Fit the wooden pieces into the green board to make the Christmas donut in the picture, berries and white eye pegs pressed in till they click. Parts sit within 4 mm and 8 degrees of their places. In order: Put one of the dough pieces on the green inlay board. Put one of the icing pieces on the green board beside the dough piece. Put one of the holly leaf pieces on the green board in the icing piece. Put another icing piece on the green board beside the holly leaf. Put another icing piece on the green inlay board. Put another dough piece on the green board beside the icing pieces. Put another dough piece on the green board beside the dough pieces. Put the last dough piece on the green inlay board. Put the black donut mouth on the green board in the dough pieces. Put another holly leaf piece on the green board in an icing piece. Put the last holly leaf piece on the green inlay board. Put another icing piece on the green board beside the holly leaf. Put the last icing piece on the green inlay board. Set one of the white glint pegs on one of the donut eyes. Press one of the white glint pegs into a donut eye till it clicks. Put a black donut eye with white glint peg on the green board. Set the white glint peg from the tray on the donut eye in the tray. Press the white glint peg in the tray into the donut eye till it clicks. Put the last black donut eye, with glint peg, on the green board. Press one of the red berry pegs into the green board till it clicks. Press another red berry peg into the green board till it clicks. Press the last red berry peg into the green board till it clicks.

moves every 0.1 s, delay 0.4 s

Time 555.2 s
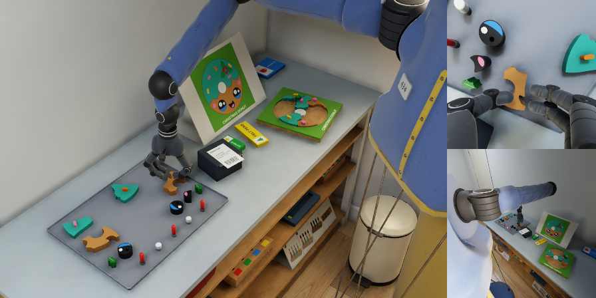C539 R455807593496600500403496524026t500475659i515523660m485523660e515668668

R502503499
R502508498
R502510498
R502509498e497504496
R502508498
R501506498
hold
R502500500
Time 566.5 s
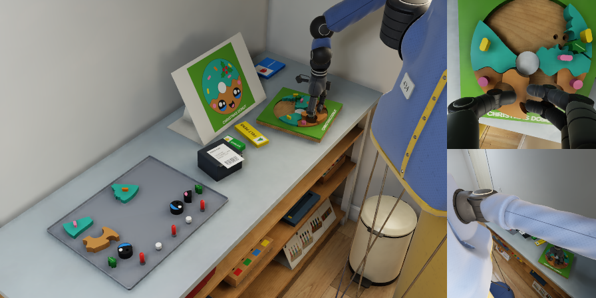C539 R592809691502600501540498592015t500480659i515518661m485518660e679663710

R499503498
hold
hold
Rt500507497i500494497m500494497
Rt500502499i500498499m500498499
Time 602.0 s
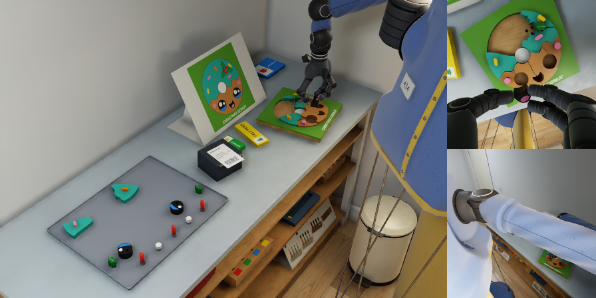C539 R592789686502600500582498557022t500476659i515520660m485522660e689667705

R504515502
R500508499
hold
hold
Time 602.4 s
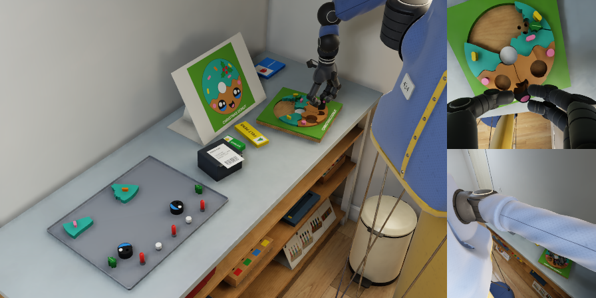C539 R599798692503600501575497566022t500476659i515520660m485522660e690660705

hold
hold
hold
R497499499
hold
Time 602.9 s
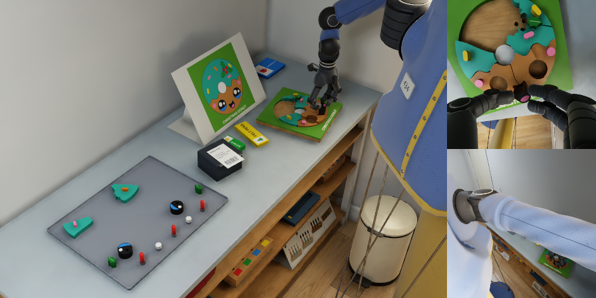C539 R599801692502600501575497566022t500476659i515520660m485522660e690661705

hold
hold
hold
hold
hold
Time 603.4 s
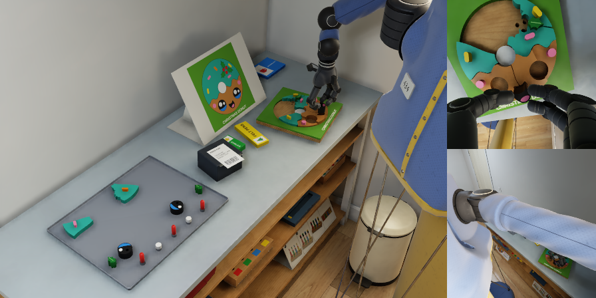C539 R598801692502600501575497566022t500476659i515520660m485522660e689661705

R499501499500498500500
R499503498500497500500
R499503498
hold
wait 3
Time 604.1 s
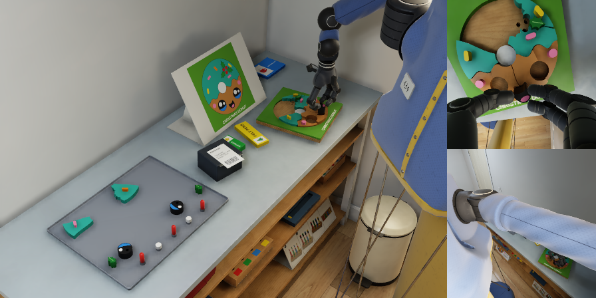C539 R598802692502600501574497568022t500476659i515520660m485522660e689661705

hold
R500499499
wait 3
R500500499
R500501499500499500500
R499503499
R499503499
hold
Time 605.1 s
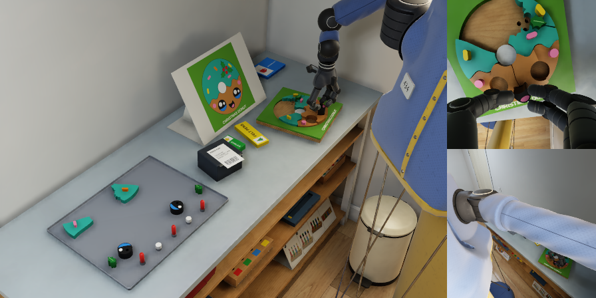C539 R598802692502600501574497568022t500476659i515520660m485522660e689661705

hold
hold
R499503499e499506501
R499506499e497510500
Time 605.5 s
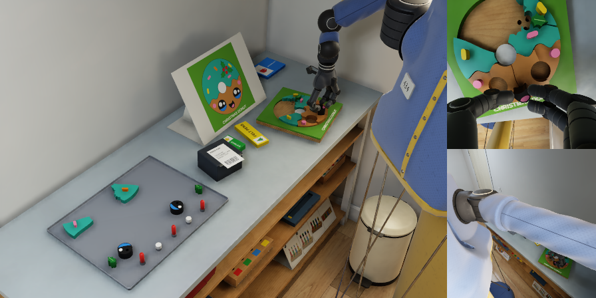C539 R599804692502600501573498568022t500476659i515520660m485522660e689662705

R499508499
R499507499
R500507498501502500500
R500503499501503500500
R500501499
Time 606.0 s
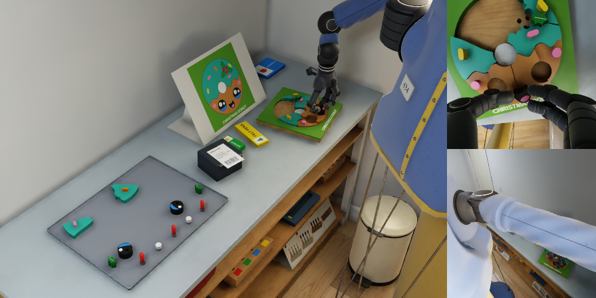C539 R598805692502600501573498568022t500476659i515520660m485522660e688664705

hold
hold
Rt500505498i500497499m500495498
Rt500500501i500499500m500499500
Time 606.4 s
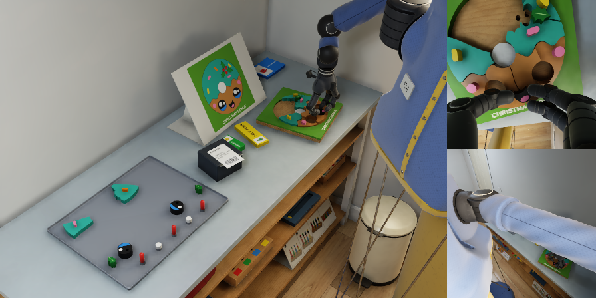C539 R599808692502600502575497566022t500476659i515520660m485522660e688665705

Rt500498500i500502500m500502500
Rt500497500i500503500m500503500
hold
Rt500499500i500503500
hold
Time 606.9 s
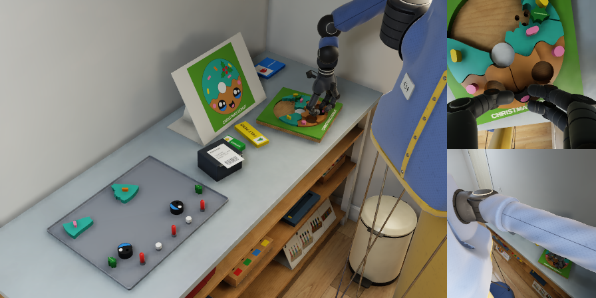C539 R599808692502600502575497566023t500476659i515520660m485522660e688665705

hold
R499496499t500501500
R499491499
R498484497e500494500
R495478495e500494500
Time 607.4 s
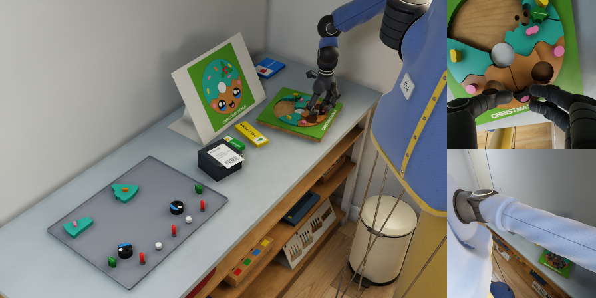C539 R599808692502600502575497566028t500473659i515524660m485524661e688665706

R487475488500501500500t500505500i500495500m500494500e492493505
R478475479500502500500e478496509
R471479473500509499500t500505500e469502515
R469485472499521499500t500501499i500498499m500499499e465506516
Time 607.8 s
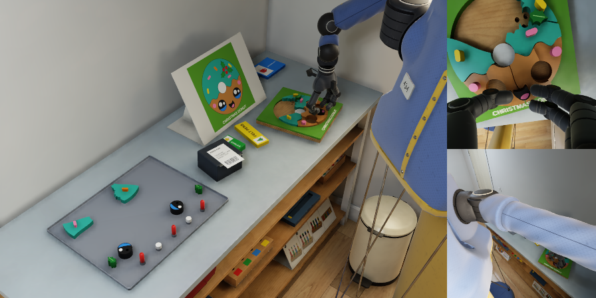C539 R598804692502600502575497566028t500474659i515524660m485525661e689662705

R468490471499530500500t500501500i500499500m500499500e461508515
R466493468500534500500t500500499i500498499m500497499e456512516
R462494465500534500500t500501500i500499500m500499500e446510517
R459497461500534500500e438511517
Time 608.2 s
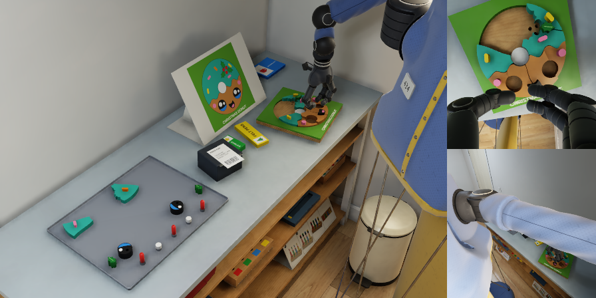C539 R589795683502600502581497559018t500479659i515519660m485519660e678662710

R457498459500533500500m500501500e432509515
R455498458500532500500e425506512
R454498457499532500500e421503507
R455498457499533500500e420499502
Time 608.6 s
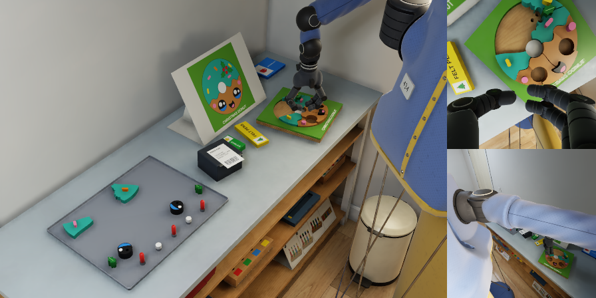C539 R574792670502600500599498514016t500480658i515518660m485518660e656666717

R455499457500533500500e420498499
R456499458500532500500
R456498459500532500500
R457499458500532500500
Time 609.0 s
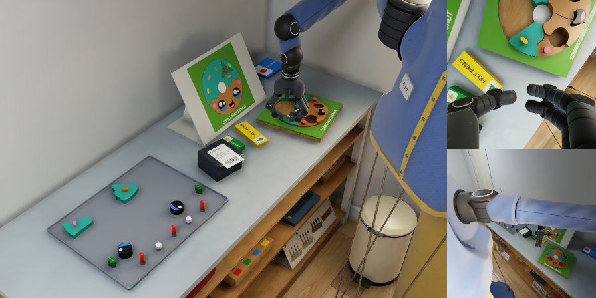C539 R555792653502600500595498468016t500480659i515518660m485518660e622667721

R456498457500532501500
R455498456500533501500
R454498456499534501500
R454498455500534501500
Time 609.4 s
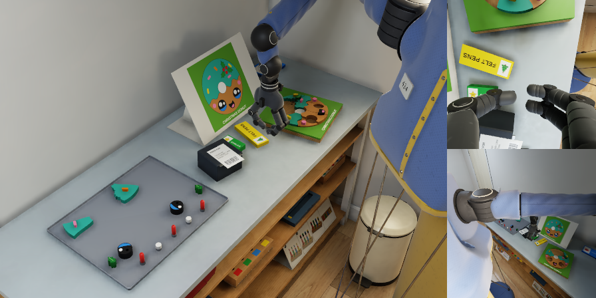C539 R536792636502600499570498428016t500480659i515518660m485518660e586663716

R455499456500534500500e437492465
R457500458500534500500e443492463
R459501461500534501500e452496466
R464503465500534501500e460501469
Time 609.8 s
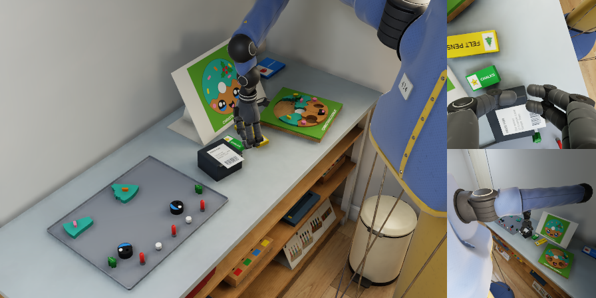C539 R516792618501600499528499404016t500480659i515518660m485518660e555661703

R468505469500533501500
R470508471500528501500
R472512472500522500500
R477518476500512500500
